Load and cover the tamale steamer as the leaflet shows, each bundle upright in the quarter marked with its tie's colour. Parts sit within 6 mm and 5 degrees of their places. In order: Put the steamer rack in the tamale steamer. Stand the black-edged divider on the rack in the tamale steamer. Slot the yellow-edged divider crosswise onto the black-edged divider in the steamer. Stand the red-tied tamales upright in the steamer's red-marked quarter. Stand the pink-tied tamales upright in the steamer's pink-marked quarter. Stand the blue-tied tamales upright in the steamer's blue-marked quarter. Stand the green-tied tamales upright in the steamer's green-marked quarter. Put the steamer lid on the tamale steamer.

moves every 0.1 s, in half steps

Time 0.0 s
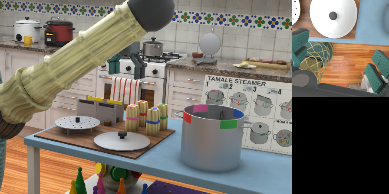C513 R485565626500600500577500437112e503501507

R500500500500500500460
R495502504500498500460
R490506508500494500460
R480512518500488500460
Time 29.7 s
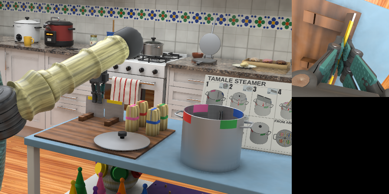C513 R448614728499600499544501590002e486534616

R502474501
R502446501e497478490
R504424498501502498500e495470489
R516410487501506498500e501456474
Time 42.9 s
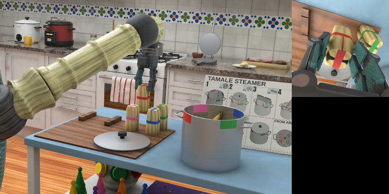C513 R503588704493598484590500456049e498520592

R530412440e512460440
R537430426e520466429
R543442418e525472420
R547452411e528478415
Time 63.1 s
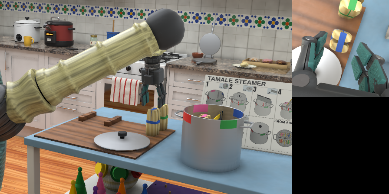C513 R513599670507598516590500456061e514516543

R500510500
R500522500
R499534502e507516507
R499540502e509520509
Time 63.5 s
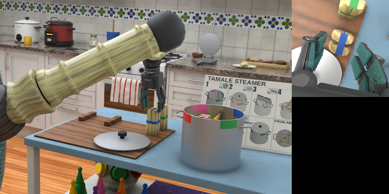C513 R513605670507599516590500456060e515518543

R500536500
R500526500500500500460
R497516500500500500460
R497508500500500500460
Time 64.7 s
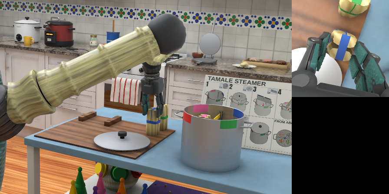C513 R513609670508599515590500456049e516519545

R500448500e495486487
R502424497e493480483
R509404491e490474476
R515398486e488472472
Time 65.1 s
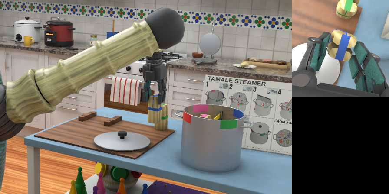C513 R514592668508598516590500456049e514515541

R525400478e490476466
R535406471e493482461
R547414460e495486455
R556424451e498494450
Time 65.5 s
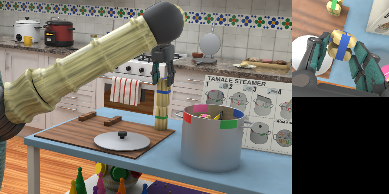C513 R522574662507598516590500456049e512511532

R563438444e502502448
R568450440e505508447
R574464437e508514447
R576474433e507516449
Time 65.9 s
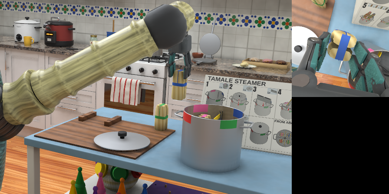C513 R538562647507598516590500456049e513513521

R577482432e507520449
R578488430e507524451
R580494431e508526454
R580498431e508526457
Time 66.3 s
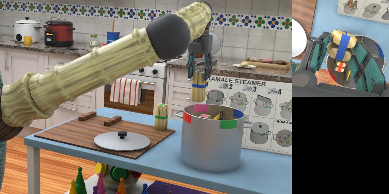C513 R554560634507598516590501456049e515518510

R576500433e508524461
R575500435e505524465
R568502440e505522472
R558500448e505518479
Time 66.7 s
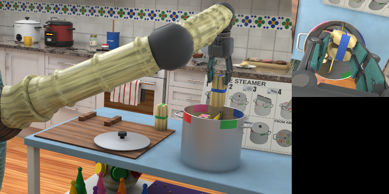C513 R572561618507598516590501456049e516524502

R545498460
R533498470
R522498479
R515498486
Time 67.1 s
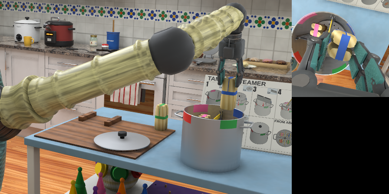C513 R579561612507598516590500456049e516526499

R507496493
hold
hold
hold
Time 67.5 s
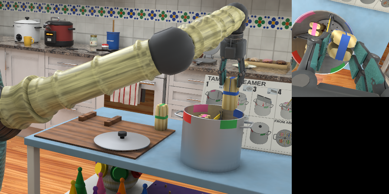C513 R580561611508598516590500456049e516526499

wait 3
R496496502
hold
hold
R497496500
hold
R497502500
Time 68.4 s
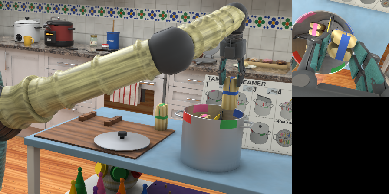C513 R580561611508598516590500456049e516526499

R497510500
R498528499
R500548500
R499566502e510528490
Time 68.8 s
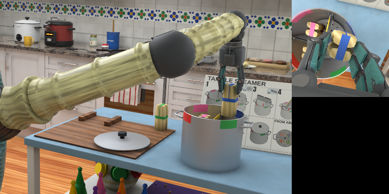C513 R580569611508598516590500456049e517528498

R497576500e512534489
R498578499e511532488
R497578500e509528491
R497570500e507526493
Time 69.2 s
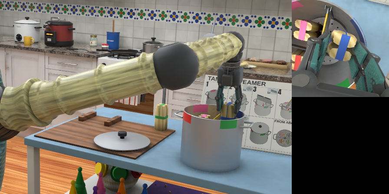C513 R580587611508598516590500456049e519535495

R497556500
R497544500
R496538499
R496532499
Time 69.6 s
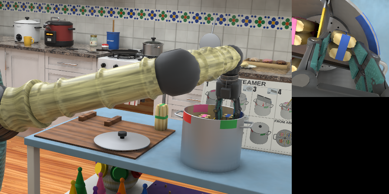C513 R580597611508598516590500456049e520538495

R498522499
R498512499
R497502500
hold
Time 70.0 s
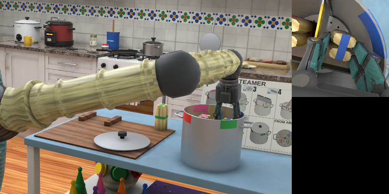C513 R580600611508598516590500456049e520539494

R499496502
hold
hold
R497498500500500500510
R497498500500500500505
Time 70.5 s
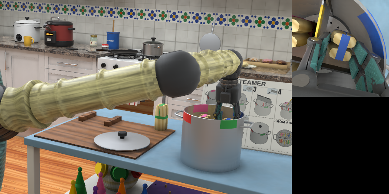C513 R580600611507598516590500456050e520539495

hold
hold
R497496500
R497486500
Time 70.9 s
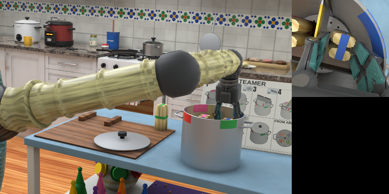C513 R580600611508598516590500456054e520539494

R497474500
R499460502e497492500
R500448500e498490503
R499438502e495482507
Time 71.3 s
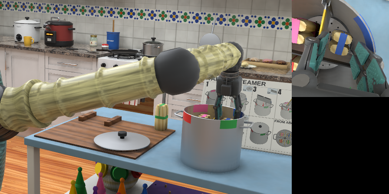C513 R580592611508598516590500456055e520537495

R494432508498500499506e494474513
R482442526497500500500
R468462546493500503500
R455484568490500503500
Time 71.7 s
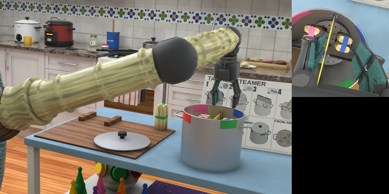C513 R576580617507599514590500456061e519531501

R445498581490500503500e500468576
R441504588492500504500e500474583
R441508588491500506500e497474588
R441510588491500506500e495476591
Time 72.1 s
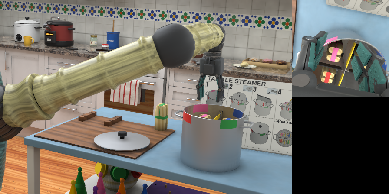C513 R566581633504600508590500456061e519524519

R441510588490500503500e493480590
R442510586490500503500e489484592
R442512586492500504500e488488594
R441514588492500504500e485492595
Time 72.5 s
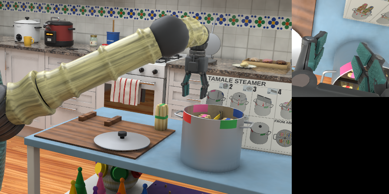C513 R551584655500600499590500456061e517520539

R441514588492500504500e481496597
R442516586492500504500e478500597
R442516586492500504500e476504600
R442520586492500504500e473508601
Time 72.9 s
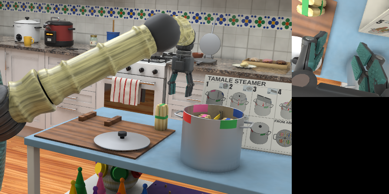C513 R539588674496600492590500456061e512520561

R445524581492500504500e472514595
R451524573492500504500e474520587
R460526560493500503500
R468526546496500502500
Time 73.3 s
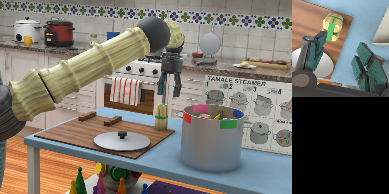C513 R529592689493599486590500456061e506524581

R476526534497500500500
R486522520
R493518510
R499508502
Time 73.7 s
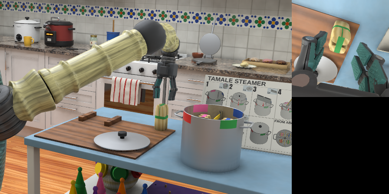C513 R525598695493598484590500456061e504526587

hold
hold
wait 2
R501500498
hold
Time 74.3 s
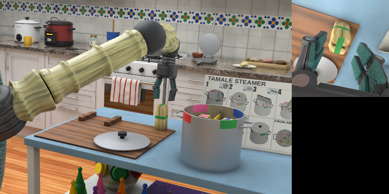C513 R525599695493599485590500456061e504526587

hold
hold
R497510500
R494522501
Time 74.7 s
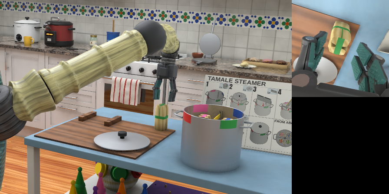C513 R525600695493599485590500456060e504526587

R496536502e508520503
R497542500
R498538499
R500526500500500500460
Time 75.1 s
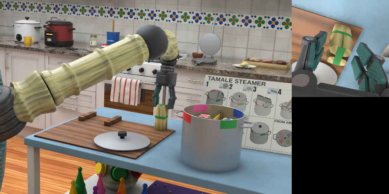C513 R524608695493598484590500456061e506530587

R499514502500500500460
R499506502500500500460
R498502499500500500460
R498502499500500500490
R500502500500500500490
R500502500500500500490
hold
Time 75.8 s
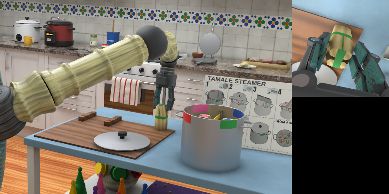C513 R524610695493598484590500456049e506531588

hold
R500490500
R500474500
R500444497e497480490
R500418493e495472487
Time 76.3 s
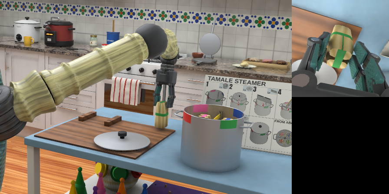C513 R525606695493598484590500456049e505528587

R507400483e492462480
R513398475e494462474
R520400460
R526406445499500502500
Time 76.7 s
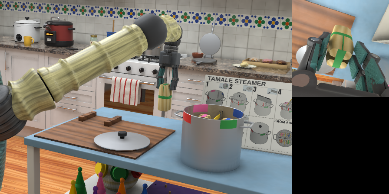C513 R527583689493599485590500456049e504520580

R533418432
R536430425e514472432
R541444417e519480423
R544454409e518484418
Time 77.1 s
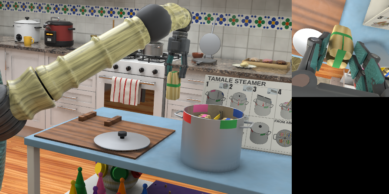C513 R535567673493599485590500456049e507513565

R546466406e518490418
R548474404e520496416
R549482402e519500413
R547488401e518504415
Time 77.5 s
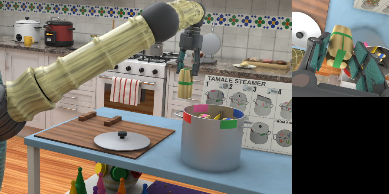C513 R546562652492599485590500456049e511512547

R547492401e515508415
R547496401e514512417
R548498400e513516419
R547498401e512518420
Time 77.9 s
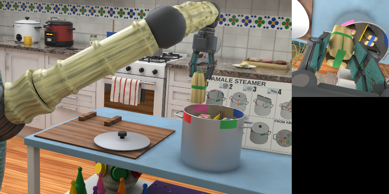C513 R555561633493599485590500456049e514514528

R547500401e509520424
R546500406e499506431
R544500413e491496440
R536498425e492500448
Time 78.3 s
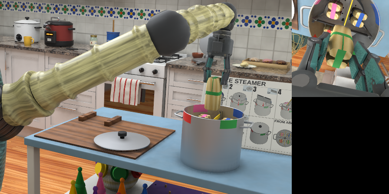C513 R567561609492599485590500456049e514516512

R527498441
R523498453
R516498467
R509496480
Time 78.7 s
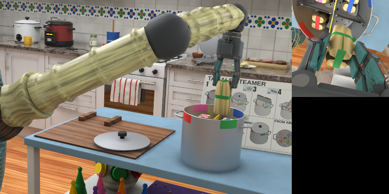C513 R572561598492598485590500456049e514518505

R501496491
hold
hold
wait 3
R496496502
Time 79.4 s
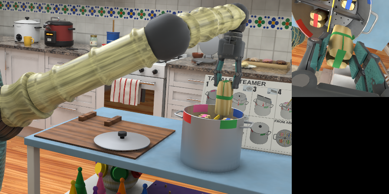C513 R573561597492598484590500456049e514518504

hold
hold
hold
R499506502
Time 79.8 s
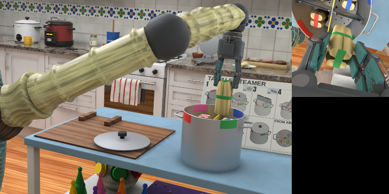C513 R573561597493598484590500456049e514518504

R499518502
R500538500
R501556498e512528489
R501572498
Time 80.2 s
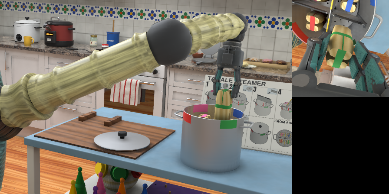C513 R573571597493598484590500456049e515521503

R500580500
R496578502
R494574501
R497564500e510528492
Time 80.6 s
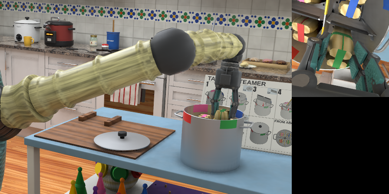C513 R573589597492598484590500456049e517527501

R498552499
R498544499502498501500
R497534500
R496524502500500500500
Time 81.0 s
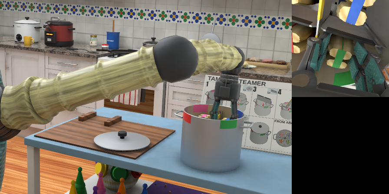C513 R573598597492599485590500456049e519531501

R497518500
hold
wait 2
R499498502
hold
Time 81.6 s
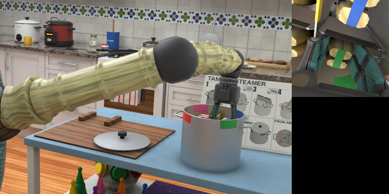C513 R573600597492598484590500456049e519532501

hold
R497498500500500500510
R497498500500500500505
hold
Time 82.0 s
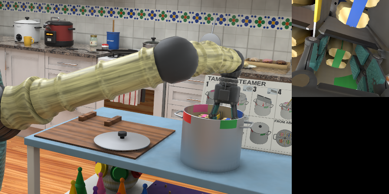C513 R573600597492598484590500456054e519532501

hold
R499492502
R499482502
R497466500
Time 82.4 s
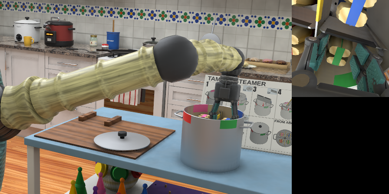C513 R573598597492598485590500456055e519531501

R497454500e496490499
R497440500e494486501
R497432500e492480501
R484434509501500498507e490476503
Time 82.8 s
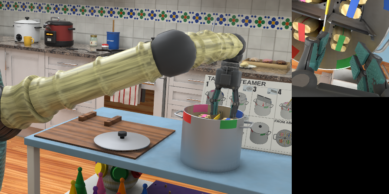C513 R572585597492599485590500456055e518528501

R459450520e490478500
R435472533501500498500e491482499
R417490542504500498500e492486497
R405498546506500499500e494488498
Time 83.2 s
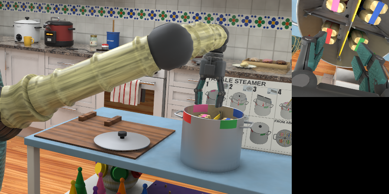C513 R557580605494599487590500456061e516523500

R402504546506500499500e496488502
R404508547506500499500e496486509
R404510547506500499500e495486514
R404510547506500499500e496486517
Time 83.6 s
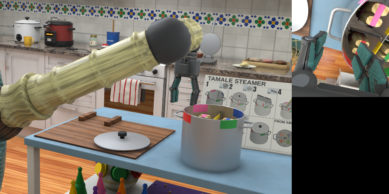C513 R537582615496599490590499456062e514520502

R404512547506500499500e495484521
R401516548506500499500e496482527
R402520546506500499500e495482531
R405524546506500499500e495480535
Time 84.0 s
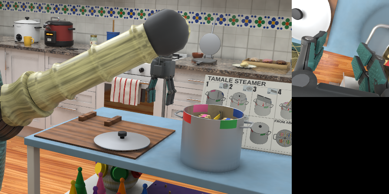C513 R518585624498600493590499457062e513516508

R406528547506500499500e496482541
R407534545504500501500e497484547
R409542543506500502500e496486548
R415548541507500500500e496488551
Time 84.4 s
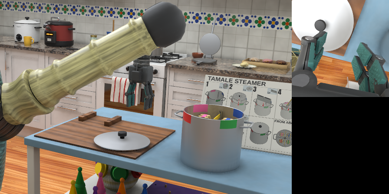C513 R496594635499600497590499456061e512512518

R420558537506500499500e497492557
R433566533e500500559
R451568524504500501500e504508547
R467564516e506512536
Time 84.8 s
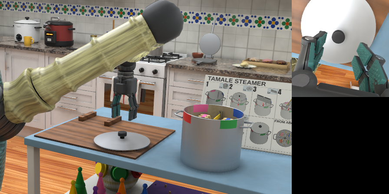C513 R483608641500600499590499456062e512510530

R481554509e508514527
R491542506e507514517
R496530502
R498518499
